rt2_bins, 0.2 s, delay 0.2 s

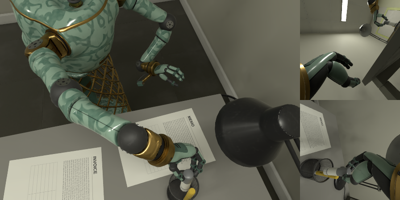R 595 -257 941, 43 -24 -87, 49 87 0, 18, tips 12 24 104, 18 55 105, 3 54 105. L 397 109 759, 96 -8 -26, -26 2 -97, 40, tips 13 -13 104, 18 -65 105, 4 -66 105. Camera 602 -443 1505, -29 47 -84, 85 53 0

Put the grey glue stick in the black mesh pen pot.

0 127 128 106 128 128 128 243 128 128 128 128 128 128 128 128 128 128 128 128 128 128 128 130 128 128 128 128 128 128 128 128 128
